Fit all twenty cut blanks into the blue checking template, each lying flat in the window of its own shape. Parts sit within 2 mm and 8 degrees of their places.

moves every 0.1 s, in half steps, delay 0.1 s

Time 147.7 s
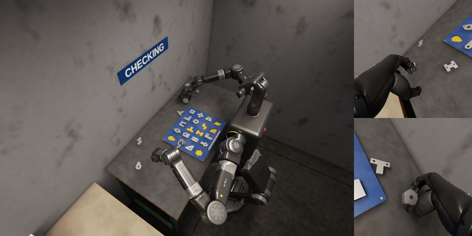C549 R509786543500600500400500492039t515519624i523573626m506573625r490540559l479539554e608717554 L469743380500600500573500432044t515483624i524424625m507424625r490460566l479461559e531718304

R524484368498454500500t501523494i499488497m500488496r500501498l500501498
R524482368498454500500t501521495i499489497m500489496
R524484366498454500500t501520496i499489498m500490497r500501499l500501499
R526484366500454500500r499501499e465494491
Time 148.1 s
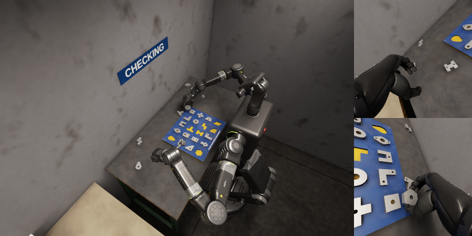C549 R513783517500600500407500463039t515518624i524573625m506573625r490541557l479540552e605717553 L469744380500600500573500432044t515483624i524424625m507424625r490460566l479461559e530719304

R526484368500456500500t501523495i499489498m500489497l500501499e455494488
R526484366498454498500r499501499e448496485
R526488368498454498500r500501499e438500480
R524486368498454500500t502524494e433500475
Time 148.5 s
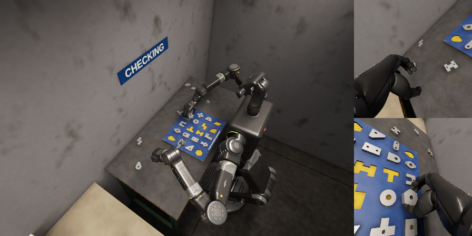C549 R516781495500600501420500440040t514518624i524572626m507573625r490542556l478541551e599716552 L469744380500600500573500432044t515483624i524424625m507424625r490460566l479461559e530719304

R524490370500456500500e426500468
R526492368500456500500e421504461
R526498370498456500500t502524494i499488497m499488496e416506452
R526504368498454500500
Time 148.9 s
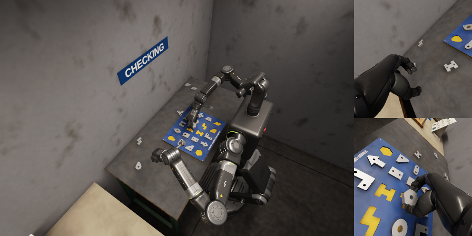C549 R520779469500600501442501419039t514518624i524573626m507573625r490543556l478542551e585716546 L469743380500600500573500432044t515483624i524424625m507424625r490460566l479461559e531718304

R526506370498454500500
R526508368500454500500
R523510372500456500500t503525494
R522512382498460500500m499487496
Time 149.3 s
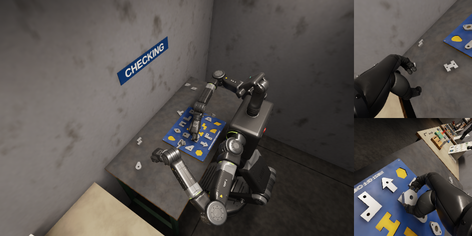C549 R525780444500600500469501405039t514518624i524572625m507573625r490543556l478542551e567719534 L469744380500600500573500432044t515483624i524424625m507424625r490460566l479461559e530719304

R520516398498466500500e440520421
R516522425498474502500i498487497e456520434
R510526453500484502500e474518456
R507524481e489518476
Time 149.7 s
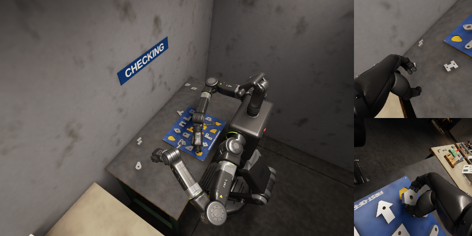C549 R528784423500600500492500400039t515518624i524572625m506573625r490543556l478542551e555723519 L469744380500600500573500432044t515483624i524424625m507424625r490460566l479461559e530718304

R503516494500498500500e495512489
R502508502e499506496
Re498504498
hold
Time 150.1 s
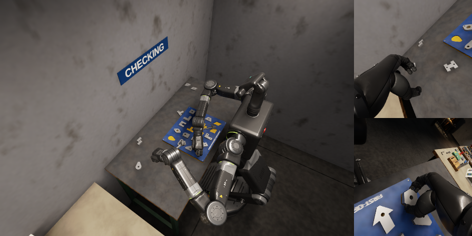C549 R528788420500600501495501400039t515518624i523572625m506572625r490543556l478542551e553726516 L469744380500600500573500432044t515483624i524424625m507424625r490460566l479461559e530718304

hold
hold
hold
R500500500498498502500
R500504500497496504500
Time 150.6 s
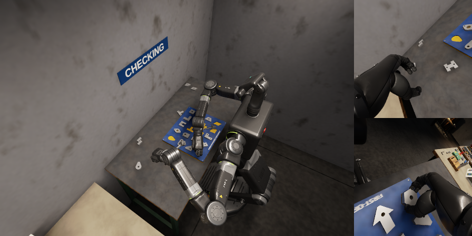C549 R528788420500600500496500400039t515518624i523572625m506572625r490543556l478542551e553726517 L469744380500600500573500432044t515483624i524424625m507424625r490460566l479461559e530719304

R502506500
R502508502t501526494
hold
hold
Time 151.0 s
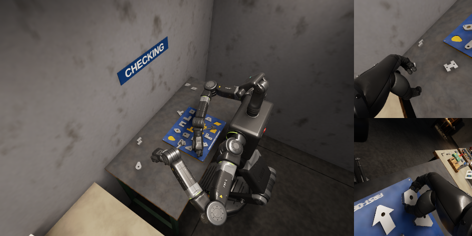C549 R528790420498600499497499400039t515518624i523572625m506572625r490543556l478542551e554727517 L469744380500600500573500432044t515483624i524424625m507424625r490460566l479461559e530719304

hold
R502500502t501519496i499491498m500491497
Rt500506499i500497499m500497499
R502498500t500499500i500501500m500501500
R500494500t500499500i500501500m500501500
R500482502t500498500i500502500m500502500
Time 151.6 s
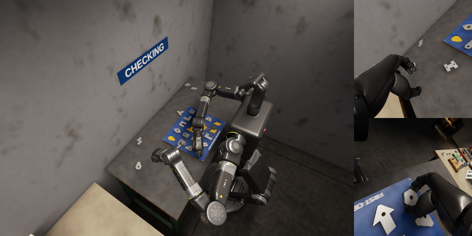C549 R528790420498600499497499400042t515517624i523573625m506574625r490543556l478542551e554727517 L469744380500600500573500432044t515483624i524424625m507424625r490460566l479461559e530719304

R499470504t500498500i500502500m500502500
R496460518500504500500t500495500i500506500m500506500r500499502l500499501
R491456535500510500500t500491500i500511500m500511500r500497503
R478462570500518500500t500492500i500511500m500511500r500498506l500499504e531466553
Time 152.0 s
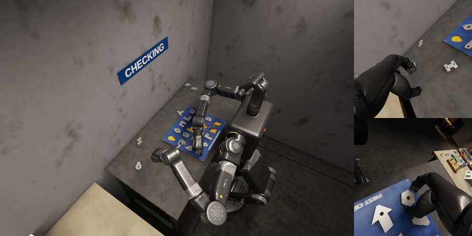C549 R528784422498600500496499400050t515513624i523578625m506578625r490542556l478541551e555723519 L469744380500600500573500432044t515483624i524424625m507424625r490460566l479461559e530719304

R469470597500524500500r500499504
R462482618500530500500r500500503l501499506
R459490624500530500500r500501504
R459496626500532498500l500500503
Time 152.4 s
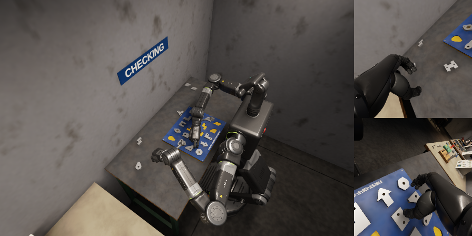C549 R523779437498600500482499402066t515506624i523587625m506587625r490540561l478540555e563720529 L469744380500600500573500432044t515483624i524424625m507424625r490460566l479461559e530718304

R459498624500532498500r500501503l500500502
R459498624500532498500r500500502e562496549
R459498626500532500500e559494542
R459498626500532500500r500499501e554492536
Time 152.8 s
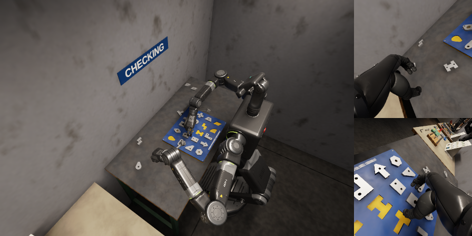C549 R515779464499600500459499409066t515506624i523587625m506587625r490541565l478539559e578719542 L469744380500600500573500432044t515483624i524424625m507424625r490460566l479461559e530718304

R459502626500532500500e547496528
R459504626500532500500e539500521
R459508624500532500500e532504516
R459510624500532498500
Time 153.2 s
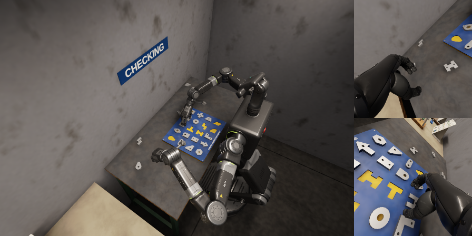C549 R507780488499600499441499420066t515506624i523587625m506587625r490540566l478539559e587719547 L469744380500600500573500432044t515483624i524424625m507424625r490460566l479461559e531718304

R459514624500532498500
R465516612502528500500
R469518599502524500500
R478522572502518500500
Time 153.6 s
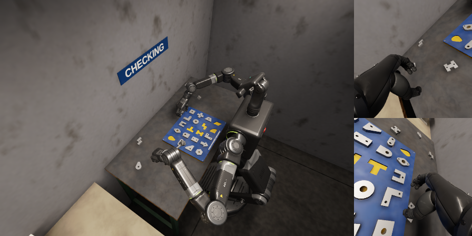C549 R500782508500600499427500432066t515506624i523587625m506587625r490540566l478539559e590721548 L469744380500600500573500432044t515483624i524424625m507424625r490460566l479461559e531718304

R486526546500512500500
R495520524
hold
hold
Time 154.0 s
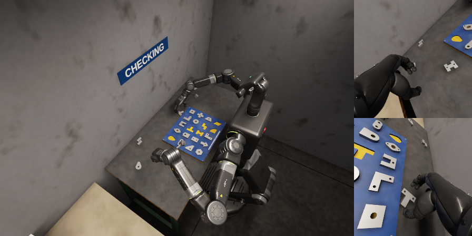C549 R497787519500600500421500438066t515506624i523587625m506587625r490540566l478539559e589724548 L469744380500600500573500432044t515483624i524424625m507424625r490460566l479461559e531718304

hold
R502504500
R502510500e498498500
R502516500
R500514502
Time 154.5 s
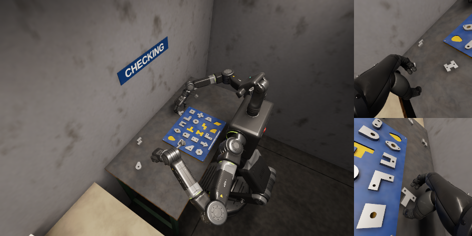C549 R497788519500600500421500438066t515506624i523587625m506587625r490540566l478539559e589724547 L469744380500600500573500432044t515483624i524424625m507424625r490460566l479461559e530719304

hold
hold
hold
R502512500
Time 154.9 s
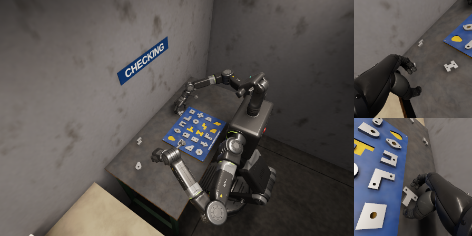C549 R497790519500600500421500438066t515506624i523587625m506587625r490540566l478539559e589725547 L469744380500600500573500432044t515483624i524424625m507424625r490460566l479461559e530719304

R504524501
R504524501
hold
R500500502
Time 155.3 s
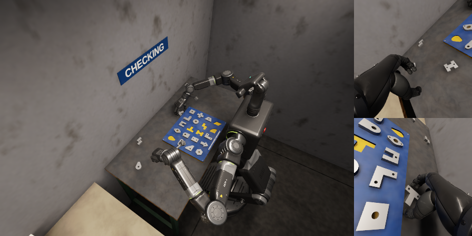C549 R497793519500600500421500438066t515506624i523587625m506587625r490540566l478539559e589727547 L469744380500600500573500432044t515483624i524424625m507424625r490460566l479461559e530719304

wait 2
Rt500506500i500495500m500494500
Rt500512500i500489500m500489500
Rt500512500i500488500m500488500
Rt500511500i500490500m500493500
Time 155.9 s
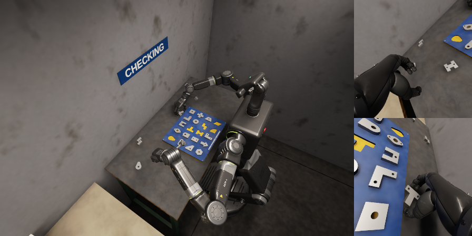C549 R497793519500600500421500438052t515513624i523580626m506580625r490540566l478539559e589727547 L469744380500600500573500432044t515483624i524424625m507424625r490460566l479461559e530719304

Rt501506499i500497499m500498499r500500499l501500500
Rt502518497i499492499m500493498r500500497l501500498
Rt503530492i499486497m500487496
Rt503531492i498484497m500486496r500500497l501500497
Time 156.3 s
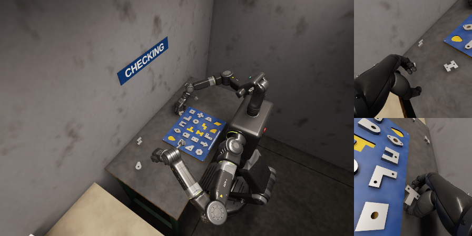C549 R497793519500600500421500438044t515518624i524578625m506576625r490540564l479539558e589727547 L469744380500600500573500432044t515483624i524424625m507424625r490460566l479461559e530719304

Rt503533490i498480496m499483495r500500497
Rt503532491l500500498
Rt503530492i499482497m499484496r500500497l500500498
Rt503529492i499484497m500486496l500500498
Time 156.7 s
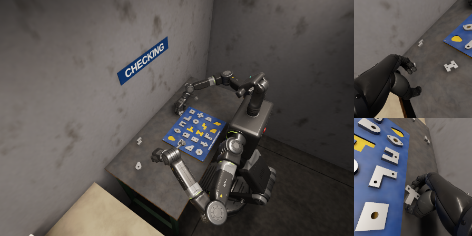C549 R497793519500600500421500438042t515518624i523577625m506574625r490540561l479540555e589727547 L469744380500600500573500432044t515483624i524424625m507424625r490460566l479461559e530719304

Rt502526493i499485497m500488496r500501497l500501498
R502496502t502523495i499487498m500490497l500501498
R502486502t502521495i499488498r500501498l500501498
R502466502t502520496i499489498m500491498r500501498l500501498
R505452493t502519496m500492498
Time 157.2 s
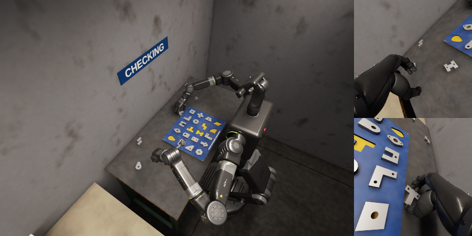C549 R497792519500600500421500438043t515517624i524577625m506574625r490541558l479541552e589726547 L469744380500600500573500432044t515483624i524424625m507424625r490460566l479461559e530719304

R511448481500494500500r499501499l500501499
R522454457500486500500r499501499e507472507
R534464430500476500500t502521496m499491497e503478504
R545472407500470500500e500484502
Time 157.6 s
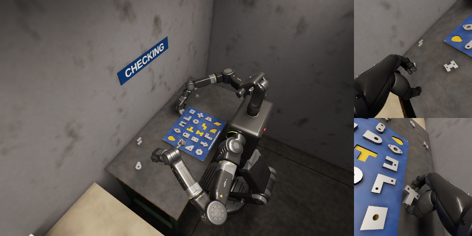C549 R499784515500600500424500435043t515517624i524577625m507575625r490542556l478542551e590722548 L469744380500600500573500432044t515483624i524424625m507424625r490460566l479461559e530719304

R550482396500466500500e492494497
R551488394498466500500t502523495i499488498m500490497r500501500e489496494
R551496392498464500500e481500491
R548504400498466500500e477504489
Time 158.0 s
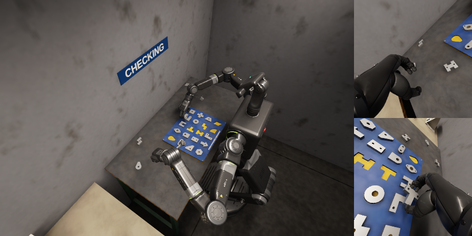C549 R507781496500600500439500421043t515517624i524576625m506574625r490542556l478542551e589720548 L469744380500600500573500432044t515483624i524424625m507424625r490460566l479461559e530718304

R543512407500470500500
R534518428500476500500
R525524451498484500500
R514526474498490500500
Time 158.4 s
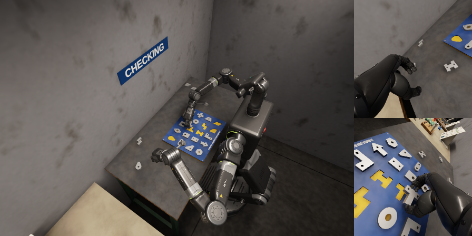C549 R515783477500600501458500409043t515517624i524576625m506574625r490543556l478542551e584722545 L469744380500600500573500432044t515483624i524424625m507424625r490460566l479461559e530718304

R507522491
R502514498
hold
hold
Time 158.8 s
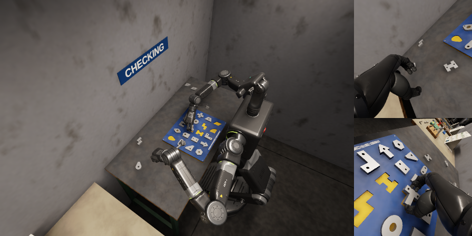C549 R516787474500600500460500408043t515517624i524576625m506574625r490543556l478542551e583724544 L469744380500600500573500432044t515483624i524424625m507424625r490460566l479461559e530718304

hold
R502502502500504500500
R502508502500506500500
R502512502500506500500
R500510500
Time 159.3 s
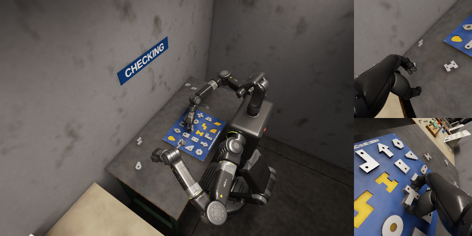C549 R516789474500600500458500409043t515517624i524576625m506574625r490543556l478542551e583725545 L469744380500600500573500432044t515483624i524424625m507424625r490460566l479461559e530718304

hold
hold
R502498502
hold
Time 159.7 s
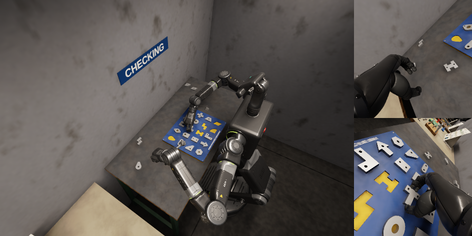C549 R516790474500600500457500410043t515517624i524576625m506574625r490543556l478542551e583725544 L469744380500600500573500432044t515483624i524424625m507424625r490460566l479461559e530718304

hold
R502500502t502512498i499494499m500495499
Rt500501500i500499500m500499500
R502498502t500499500i500501500m500501500
R500494500t500499500i500502500m500502500
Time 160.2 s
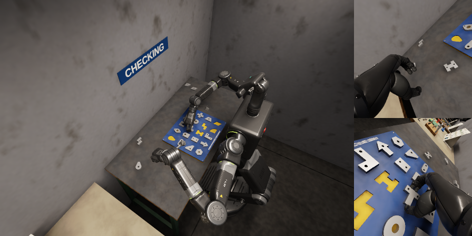C549 R516790474500600500457500410045t515516624i524577625m507575625r490543556l478542551e584725544 L469744380500600500573500432044t515483624i524424625m507424625r490460566l479461559e530718304

R500484500t500499500i500503500m500503500
R500470500t500498500i500503500m500503500
R502462502t500493500i500506500m500507500r500499502l501498502
R502460502t500495500i500504500r500498506l500499503e499474504
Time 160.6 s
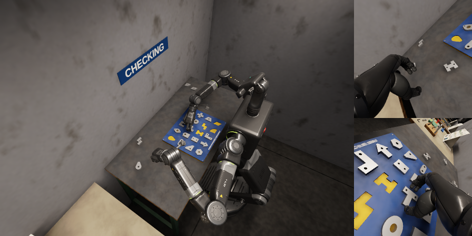C549 R516787474500600500457500410050t515514624i524580625m507578625r490543556l478542551e583724545 L469744380500600500573500432044t515483624i524424625m507424625r490460566l479461559e530718304

R502472502r500499505l501498506
Rr500499503l500500504
Rr500500502l500499502
Rr500500502l500500502
Rr500500502
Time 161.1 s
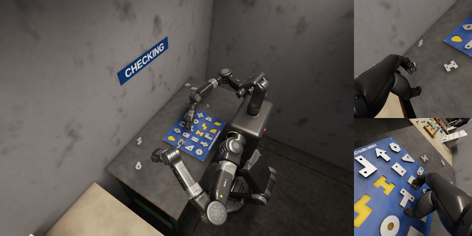C549 R516782474500600500457500410059t515509624i524583625m507583625r490541562l478540557e584721545 L469744380500600500573500432044t515483624i524424625m507424625r490460566l479461559e530718304

R501492510500506502500t500495500i500506500m500506500r500500502
R500478526500514502500t500489500i500511500m500511500r500500502l500500501
R500472557497530504500t500485500i500515500m500516500r500500502
R500480589496550503500t501487500i500512500m500513500l501500501
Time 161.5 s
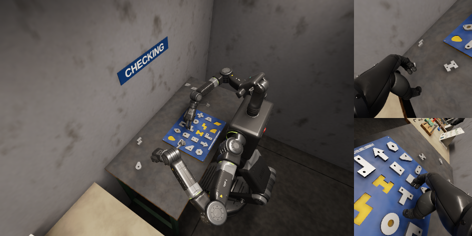C549 R516780477499600500452500412074t514503625i524591626m507591625r490541565l478540558e585720546 L469744380500600500573500432044t515483624i524424625m507424625r490460566l479461559e530718304

R500492617493566505500r500499501
R499498629494572503500e594486533
R498500635494574503500l500499501e586488524
R498500635492576503500e576490516
